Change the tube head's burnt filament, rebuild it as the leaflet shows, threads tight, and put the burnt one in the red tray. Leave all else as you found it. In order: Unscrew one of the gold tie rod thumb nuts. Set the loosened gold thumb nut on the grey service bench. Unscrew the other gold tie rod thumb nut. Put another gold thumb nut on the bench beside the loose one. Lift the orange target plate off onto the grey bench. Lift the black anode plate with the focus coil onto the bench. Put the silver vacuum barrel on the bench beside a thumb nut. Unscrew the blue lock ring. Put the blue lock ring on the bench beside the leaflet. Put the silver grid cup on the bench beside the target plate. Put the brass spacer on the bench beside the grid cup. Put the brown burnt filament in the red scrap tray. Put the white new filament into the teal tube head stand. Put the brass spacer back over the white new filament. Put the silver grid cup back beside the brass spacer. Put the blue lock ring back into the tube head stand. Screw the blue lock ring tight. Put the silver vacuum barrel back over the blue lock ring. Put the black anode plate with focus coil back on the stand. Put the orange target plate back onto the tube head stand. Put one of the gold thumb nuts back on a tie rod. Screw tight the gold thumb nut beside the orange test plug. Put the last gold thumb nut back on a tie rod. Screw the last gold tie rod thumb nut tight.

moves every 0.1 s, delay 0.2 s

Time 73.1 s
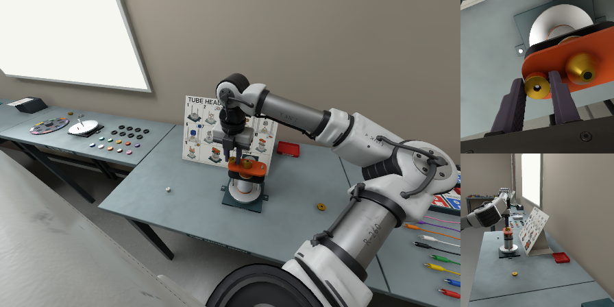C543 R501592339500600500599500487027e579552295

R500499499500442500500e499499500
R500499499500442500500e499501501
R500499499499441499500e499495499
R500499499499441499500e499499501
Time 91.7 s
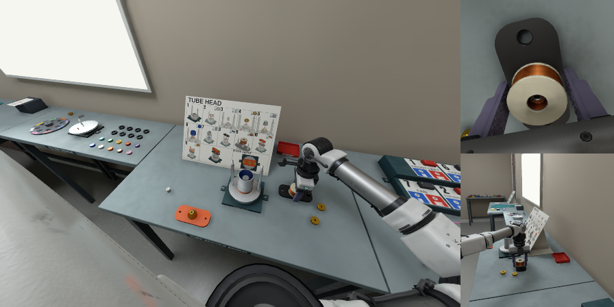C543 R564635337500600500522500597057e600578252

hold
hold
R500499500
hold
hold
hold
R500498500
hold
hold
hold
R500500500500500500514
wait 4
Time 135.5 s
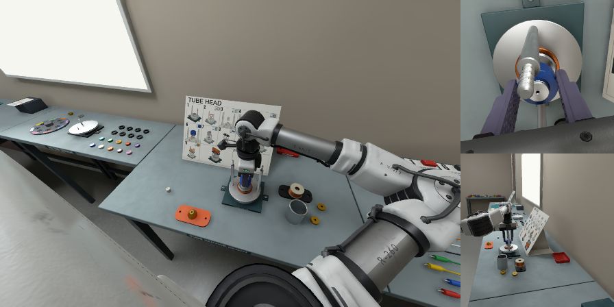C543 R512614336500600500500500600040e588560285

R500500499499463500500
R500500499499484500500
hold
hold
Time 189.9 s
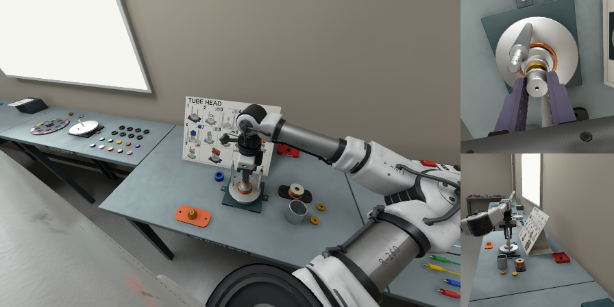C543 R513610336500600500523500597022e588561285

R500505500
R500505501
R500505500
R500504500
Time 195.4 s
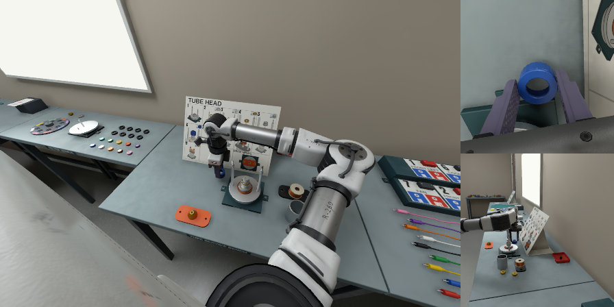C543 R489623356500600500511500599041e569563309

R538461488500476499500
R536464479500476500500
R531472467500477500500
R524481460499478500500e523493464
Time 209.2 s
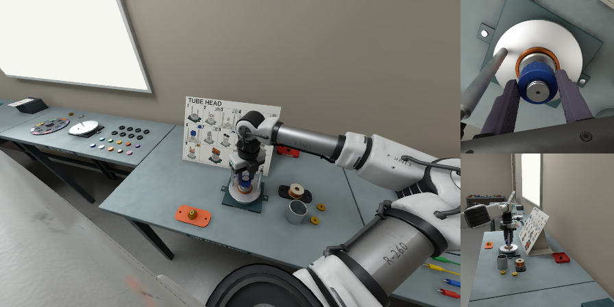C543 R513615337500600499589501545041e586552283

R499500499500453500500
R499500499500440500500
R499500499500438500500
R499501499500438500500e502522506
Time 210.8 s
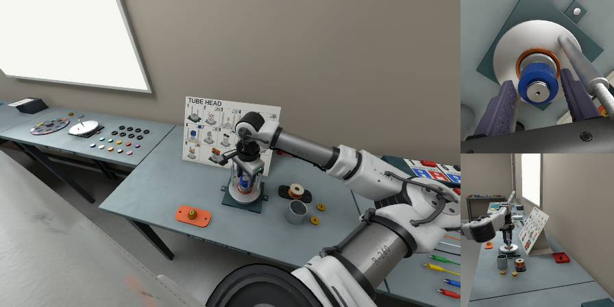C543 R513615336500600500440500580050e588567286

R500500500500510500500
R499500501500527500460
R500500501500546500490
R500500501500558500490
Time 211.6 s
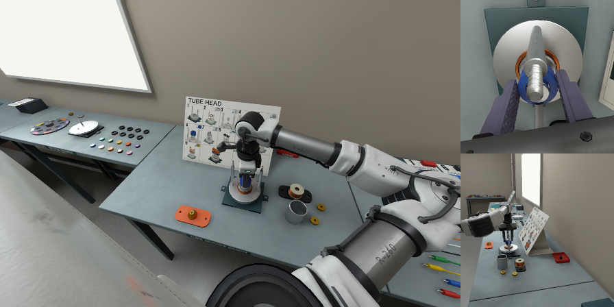C543 R512615336500600500524500597041e587559285

R501500501500557499500
R501500500500538499500
hold
hold
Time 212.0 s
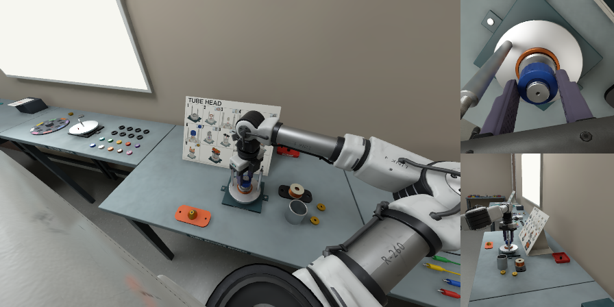C543 R513615337500600499582501557041e586553284

hold
R500500500501498500510
R500500500501493500508
R500500499500473500500
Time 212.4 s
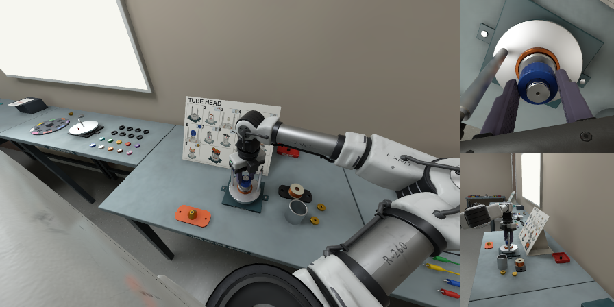C543 R513615337500600499589501545041e586552283

R499500499500453499500
R499500499500441500500e502522507
R499500499500438500500
R499501499499437500500
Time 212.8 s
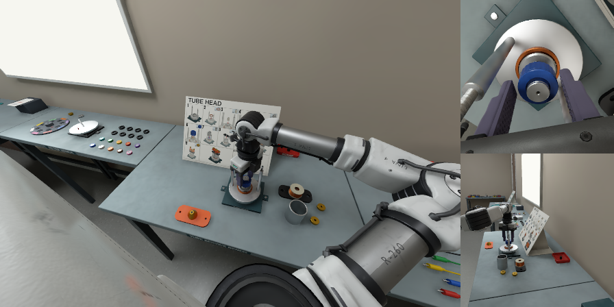C543 R512614336500600500553500585049e587557284

R500500499500438500500
R500500499500438500500
R501500498500442500500
R500500499500461500500
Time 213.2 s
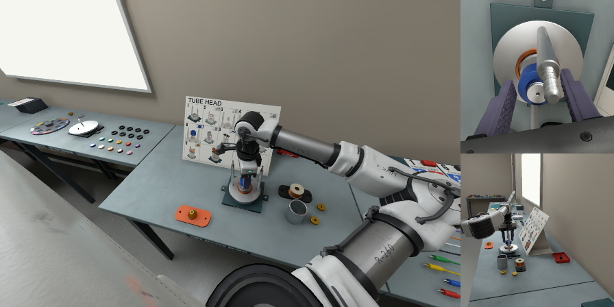C543 R512614336500600500471500596049e588565286

hold
hold
hold
R500500500500501500460
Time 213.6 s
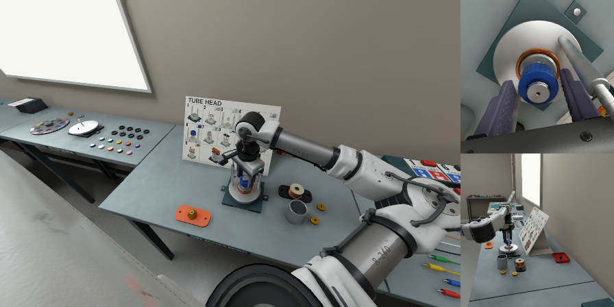C543 R512614335500600500440500580049e588567286

R500500500500502500460
R500500500500505500460
R500500500500510500460
R500500501500528500490
R500500501500547500490
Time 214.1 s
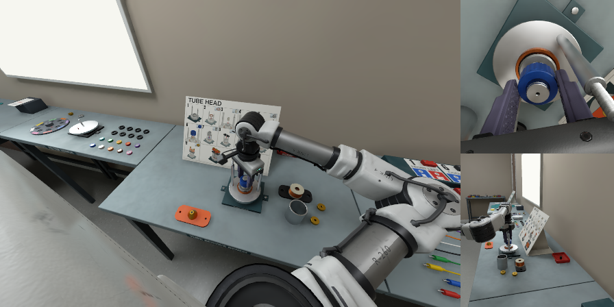C543 R512614336500600500446500584041e588567286

R500500501500558500490
R500500501500560500500
R501500501500561500500e498485497
R501500501500561500500
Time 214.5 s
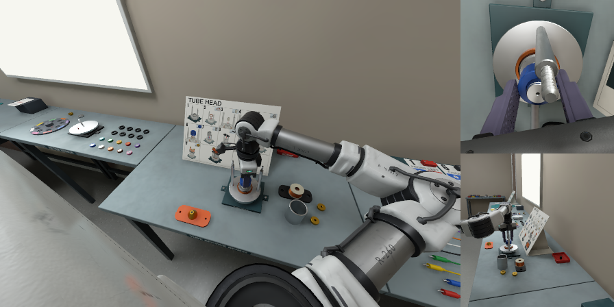C543 R512614336500600500503500600041e588562285

R501500501500561500500
R501500501500557500500
R501500500500538500500
hold
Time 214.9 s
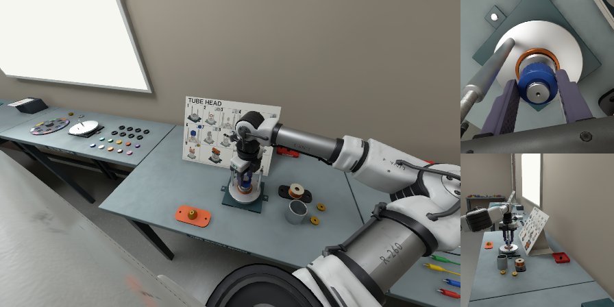C543 R513615337500600500582500557041e587554284

hold
hold
R500500500500498500510
R500500500500493500509
R500500499500473500500
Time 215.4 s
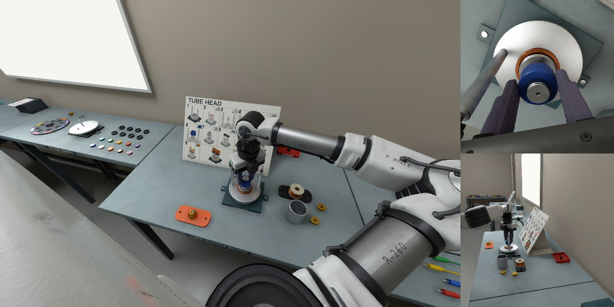C543 R513615337500600500589501545041e586553283

R499500499500453500500
R499500499500441500500
R499500499500438500500
R499500499500437500500
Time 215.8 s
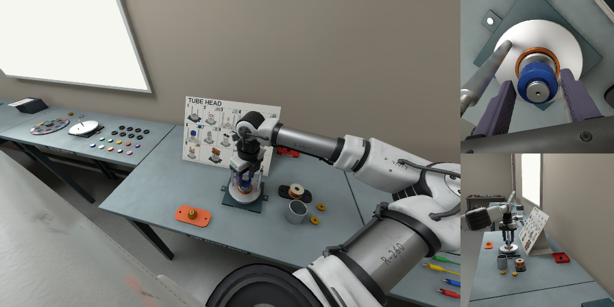C543 R512615336500600500562500579050e587558284

R499500499500438500500
R500501498500438499500
R501500499500442499500e501518504
R501500499500462500500
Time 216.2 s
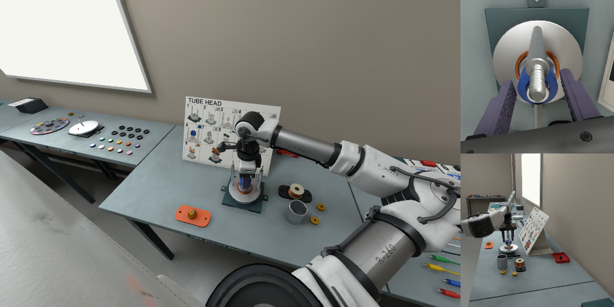C543 R512615336500600500481500598050e588564286

R500500500499484500500
hold
hold
hold
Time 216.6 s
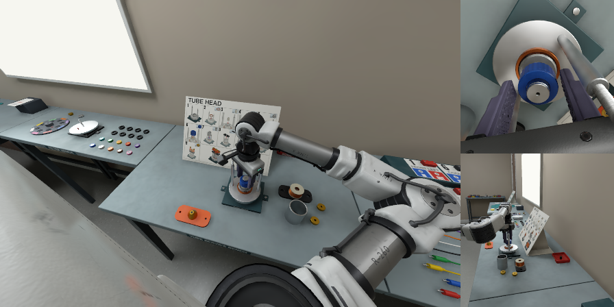C543 R512615335500600500440500580050e588568286

R501500500500501500460
R501500500500502500460
R500500500500504500460
R500500500500510500500
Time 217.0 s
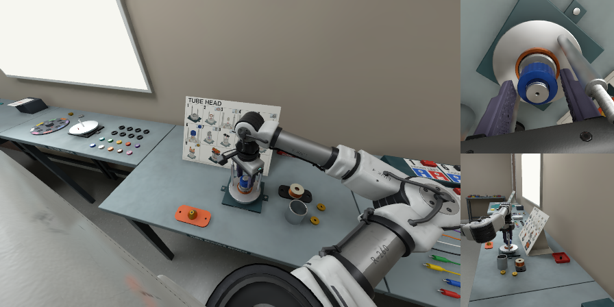C543 R513615336500600500441500581050e588568287

R500500500500528500490
R500500501500547500490
R500500501501558500490
R500500501501561500500
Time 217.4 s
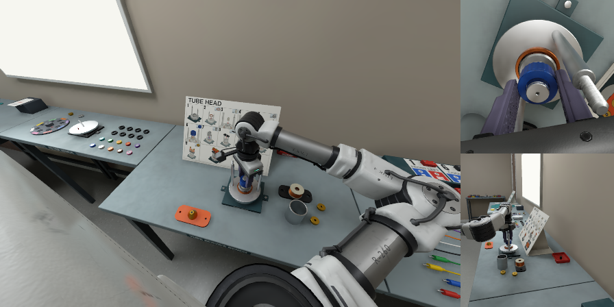C543 R512615336500600500473501596041e588565286

R500500501501561500500
R500500501501561500500
R501500501501561500500
R501500501501557499500
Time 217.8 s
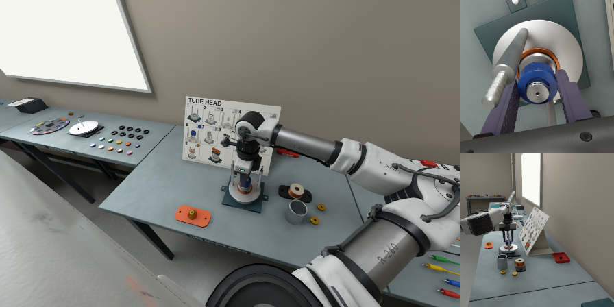C543 R512615336500600499553501585041e587558285

R501500500501537499500
R501500500500516499500
hold
R500500500
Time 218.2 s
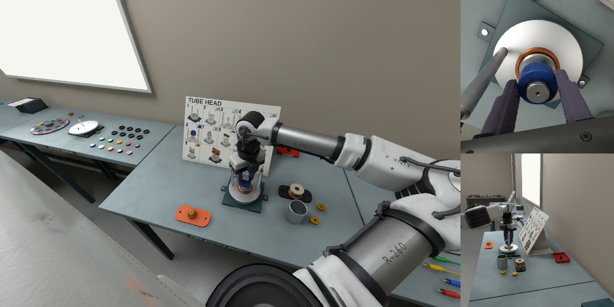C543 R513615337499600500589501546041e586553283

hold
R500500500501499500510
R500500500501497500509
R500500500500483499500
R499500499500462499500
R499500499500445500500
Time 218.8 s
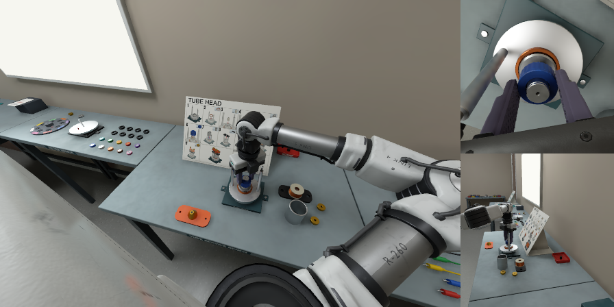C543 R513615337499600500589501546041e587553283

R499500499500439500500
R500500499500438500500e503520504
R500500499500438500500
R500500498500438500500
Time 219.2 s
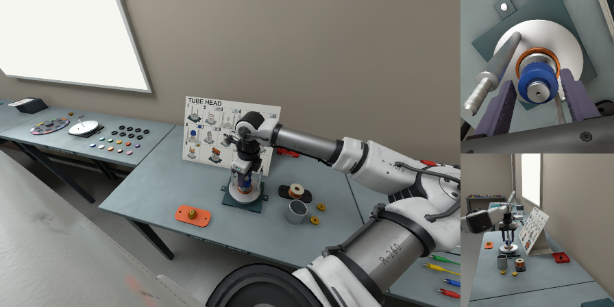C543 R512615336500600500534500594050e588560285

R500500498500438500500
R500500499500451499500
R500500500500473499500
hold
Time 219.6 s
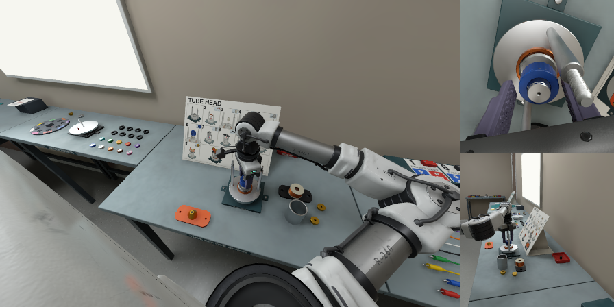C543 R513615335500600500452499587050e588567286

hold
hold
R500500500499501500460
R500500500499503500460
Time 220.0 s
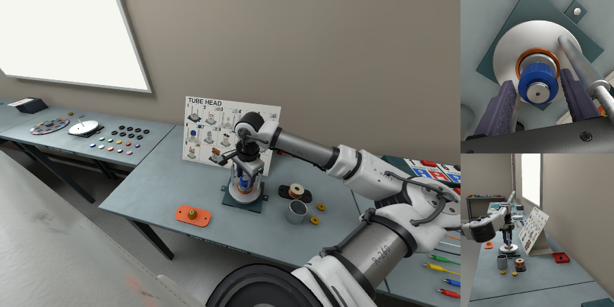C543 R512615335501600500440500580050e588567286

R500500500500505500460
R500500501501510500500
R500501501500527500500
R500501501500547500490e500491498
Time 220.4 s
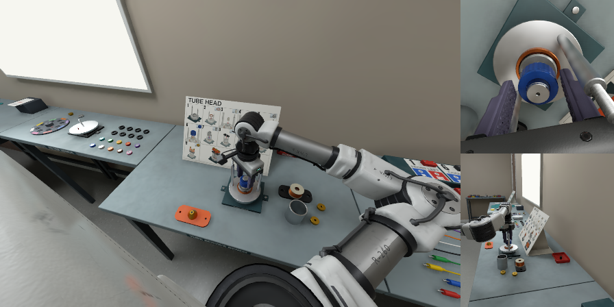C543 R512615336501600500446500584042e588566286

R500501501500558500490
R501501501500561500490
R501501501501561500500
R501501501501561500500
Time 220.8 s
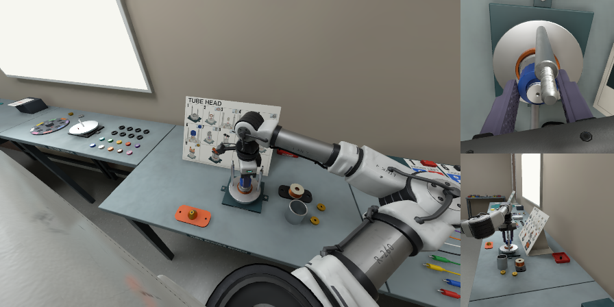C543 R512615336500600499514501599041e588562286

R501501501501561500500
R502501501501557499500
R501501500500538499500
hold
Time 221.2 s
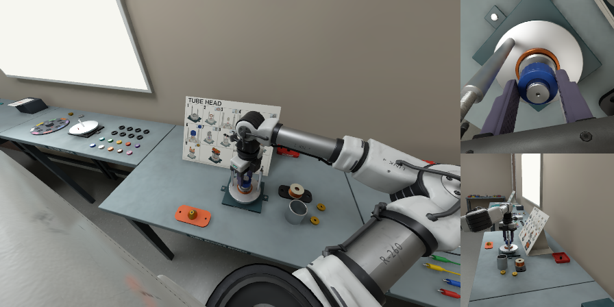C543 R513615337499600500582501557041e587554284

hold
hold
R501500500500498499510
R500500500500492499508
R500500499500473499500
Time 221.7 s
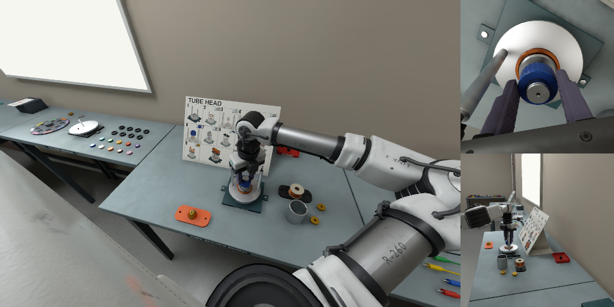C543 R513615337499600499589501545041e586553283

R499500499500452500500
R499500499500440500500
R499500499500438500500
R499500499500438500500e502520505
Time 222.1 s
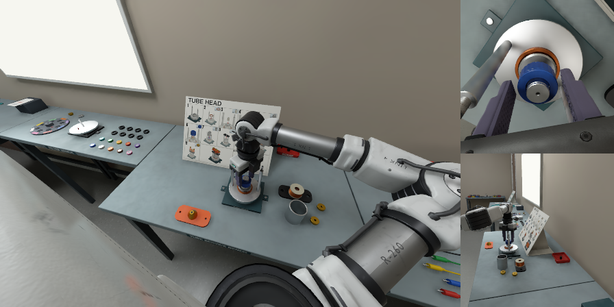C543 R513615336500600500569500572049e587556284

R500500499500438500500
R500501498500438500500
R501500498500442500500
R500500499500462500500
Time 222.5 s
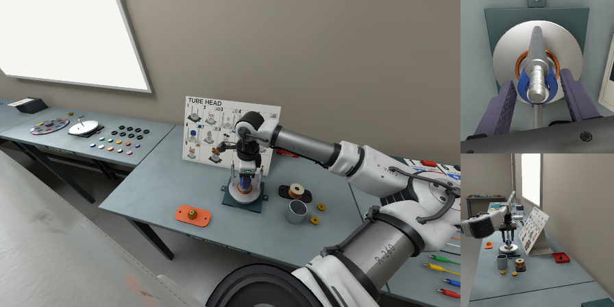C543 R512615336500600500481500598049e588565286

R500500500499484499500
hold
R500500500500500500500
hold
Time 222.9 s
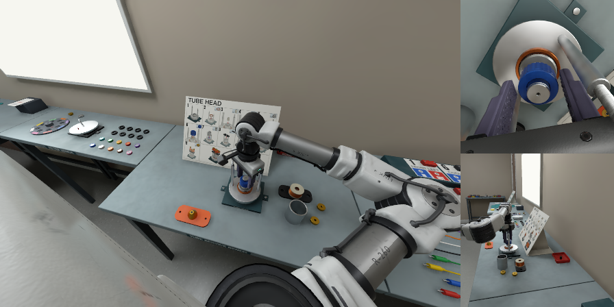C543 R512615335500600500440500580049e588567286

hold
R500500500500501500460
R500500500500502500460
R500500500500504500460
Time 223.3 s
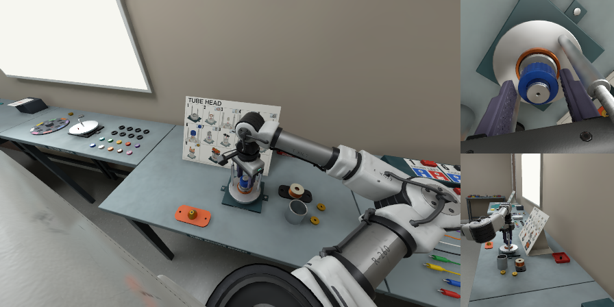C543 R512615335500600500440500580049e588567286

R500500500500510500500
R500500501500528500500
R500500501500547500490
R501500501500558500490e499486497
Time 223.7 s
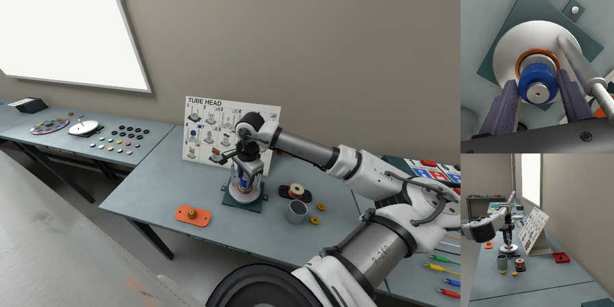C543 R512615336500600500445500584042e588567286

R501500501500561500490
R501500501500561500500
R501500501500561500500
R502500501500561500500
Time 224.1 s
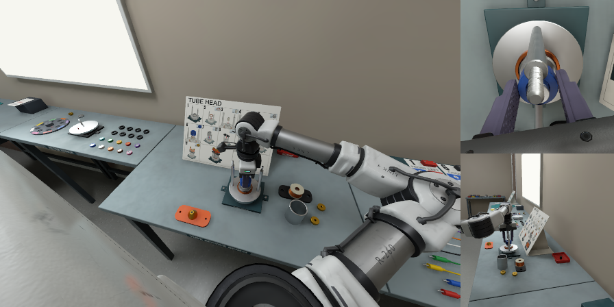C543 R512615336500600500514500599041e588562285

R502500501500557499500
R502500500500538499500
hold
hold
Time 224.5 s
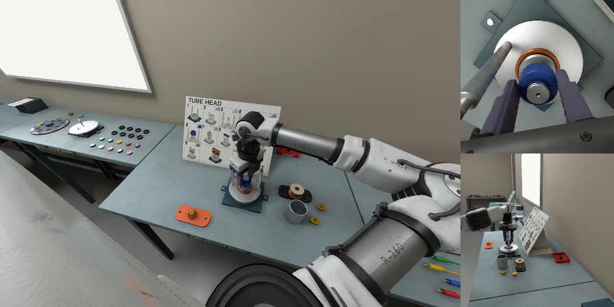C543 R513615337500600500586501551041e586553283

hold
R501500500500498500510
R500500500500492500509
R500500499500473499500
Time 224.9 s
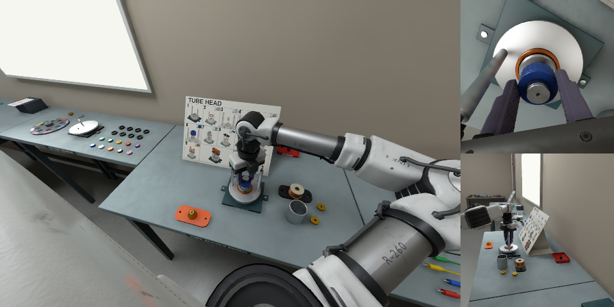C543 R513615337499600500589501545041e586553283

R500500499500452500500e503517504
R500500499500440500500
R499500498500437500500
R499500498500438499500
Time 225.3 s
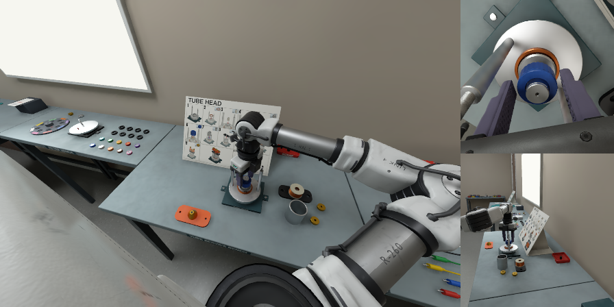C543 R513615336500600500562501579050e587556284

R499500499500438500500
R500500499500438500500e501519504
R501500499500442500500
R500500499500462500500
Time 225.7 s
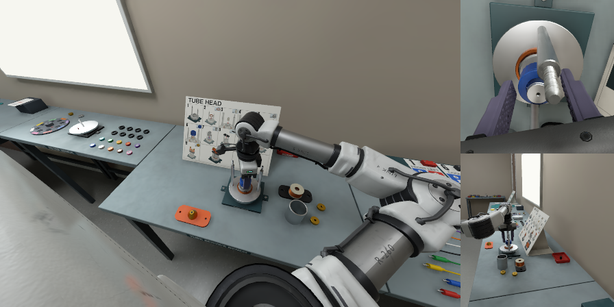C543 R512615336500600500470500596050e588565286

R500500499499484500500
R500500500
R500500500500500499500
hold
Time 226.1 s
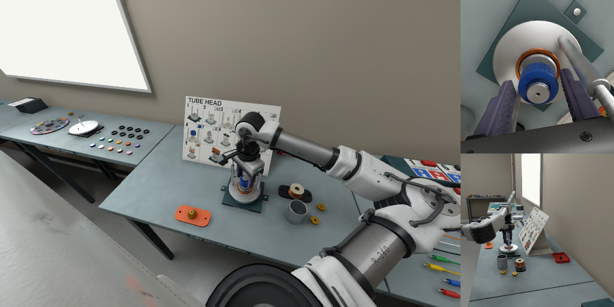C543 R513615335500600500440500580050e588568286

R500500500500500500500
R500500500500501500460
R500500500500502500460
R500500500500503500460
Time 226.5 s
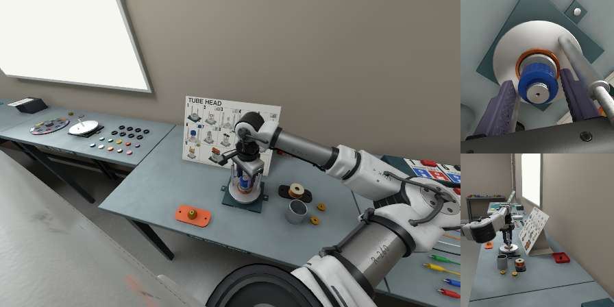C543 R512615336500600500440500580050e588568287

R500500501500505500500
R500500501500518500460
R500500501500538500490
R500500501500554500490
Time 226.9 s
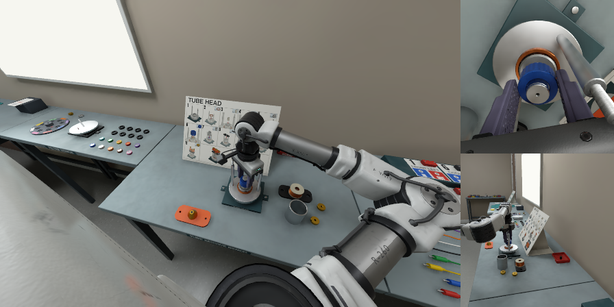C543 R512615336500600500445500583041e588567287

R500500502501560500490
R501500502501561500500
R501500501501561500500e499486496
R501500501501561500500
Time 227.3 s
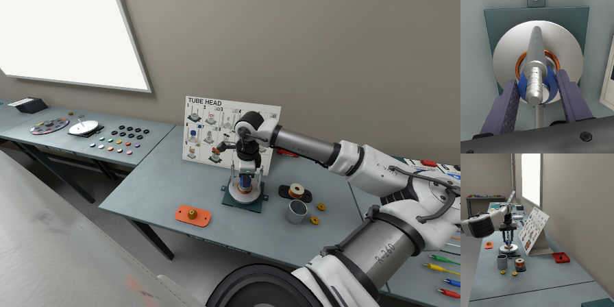C543 R512615336500600499524501597041e587560285

R501500501501561499500
R501500501501548499500
R501500500500526499500
hold
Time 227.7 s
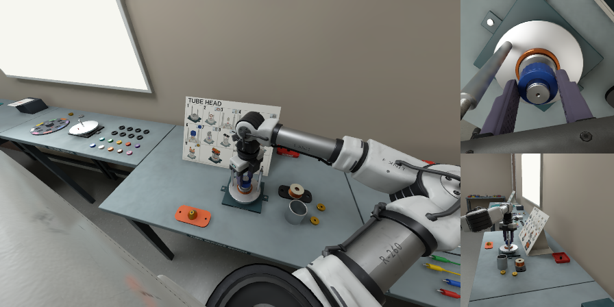C543 R512615337499600499583501556041e587556284

hold
hold
R500500500500498499510
R500500500500492499508
R500500499500473499500
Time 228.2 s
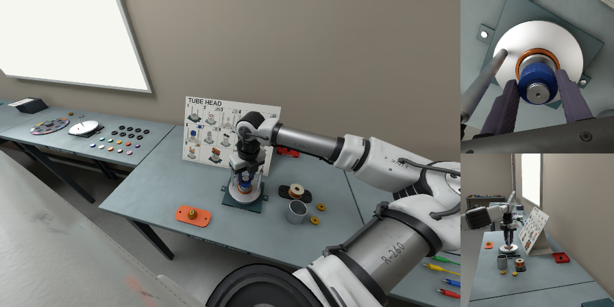C543 R513615337499600499589501545041e587554284

R500500499500453499500
R499500499500441500500
R499500499500438500500
R499500499500437500500
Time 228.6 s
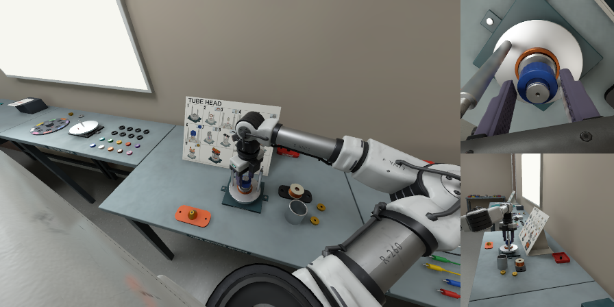C543 R513615336500600499562500579049e587559285

R500500498500438500500
R500500498500438500500
R501501499500442500500
R500500500500461500500e500513503
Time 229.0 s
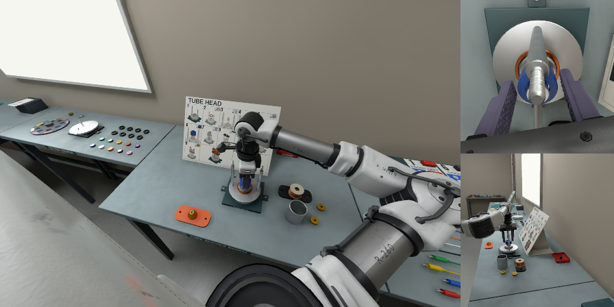C543 R512615336500600500481500598049e588565286

hold
R500500500
hold
hold
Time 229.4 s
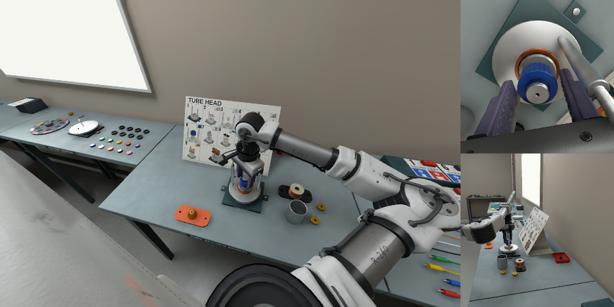C543 R512615336500600500440500580049e588568287

R500500500500501500460
R500500500500502500460
R500500500500504500460
R500500500500510500500
R500500501500528500500
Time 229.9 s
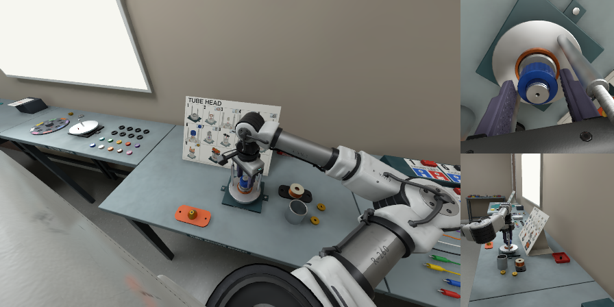C543 R512615336500600500442500582049e588568287

R500500501500547500500
R500500501500558500460
R500500501500560500490
R500500501500561500490
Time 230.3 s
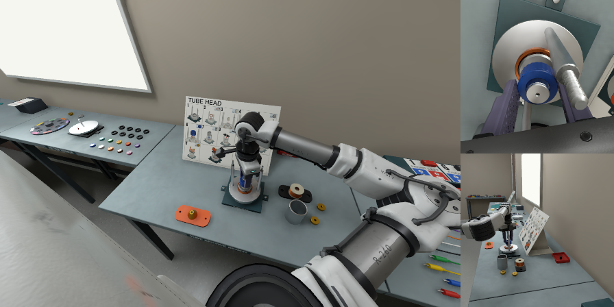C543 R512615336500600500483500599041e588565286

R500500501500561500490
R501500501501561500500
R501500501501557500500
R501500501500538500500
